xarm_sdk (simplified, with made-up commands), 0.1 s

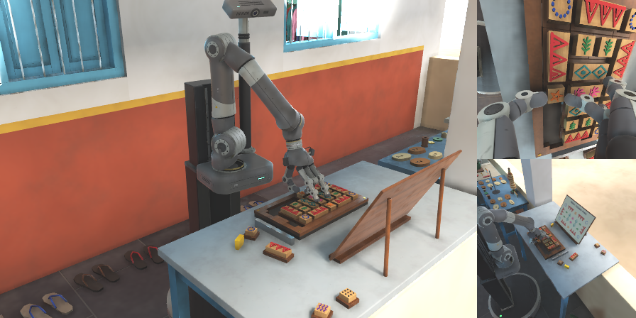R 399 125 924, 26 4 -96, 95 16 26, 28, tips 0 -28 158, 30 95 177, 0 24 160, -30 96 176. Base. Camera 1573 -843 1652, -80 47 -36, 51 86 -2
arm.set_servo_cartesian([399.2, 124.8, 924.4, 164.7, 0.3, 99.3])
arm.set_gripper_position(157)
arm.move_thumb(0.0, -27.6, 157.9)
arm.move_index(30.3, 94.5, 176.7)
arm.move_middle(0.0, 23.8, 160.3)
arm.move_ring(-30.3, 95.5, 176.3)
base.move(0.0, 0.0, 0.0)

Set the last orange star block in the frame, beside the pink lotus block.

arm.set_servo_cartesian([400.8, 122.0, 942.5, 164.7, 0.3, 98.8])
arm.set_gripper_position(182)
arm.move_thumb(0.0, -29.5, 157.9)
arm.move_index(30.3, 108.0, 169.7)
arm.move_middle(0.0, 25.6, 160.4)
arm.move_ring(-30.3, 109.0, 168.8)
base.move(-0.1, 0.0, 0.0)
